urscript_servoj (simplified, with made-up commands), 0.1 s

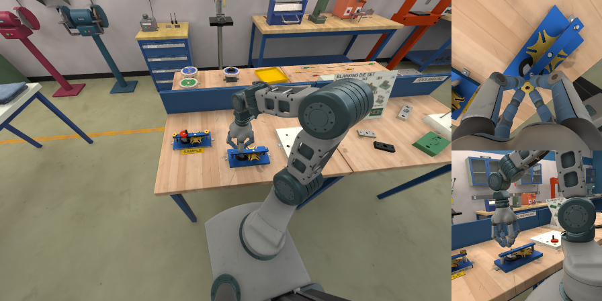R joints 53 -73 0 123 1 57 -147, 437 -35 106, 0 -1 -100, -97 23 0, 19, tips 0 -18 157, 21 0 157, 0 20 157, -18 0 157. Torso joints 581. Base. Camera 12 145 685, 58 -15 -80, -25 -97 0
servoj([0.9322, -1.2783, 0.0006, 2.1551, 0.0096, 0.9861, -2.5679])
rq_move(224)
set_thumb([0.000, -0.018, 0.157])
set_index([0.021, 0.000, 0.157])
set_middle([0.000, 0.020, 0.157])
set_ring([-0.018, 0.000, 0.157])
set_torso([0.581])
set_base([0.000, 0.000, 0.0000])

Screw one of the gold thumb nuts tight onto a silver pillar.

servoj([0.8913, -1.3030, 0.0215, 2.1471, -0.0030, 0.9681, -2.6490])
rq_move(247)
set_thumb([0.000, -0.004, 0.150])
set_index([0.000, 0.000, 0.146])
set_middle([0.000, -0.003, 0.145])
set_ring([0.004, 0.000, 0.145])
set_base([0.000, 0.000, 0.0002])
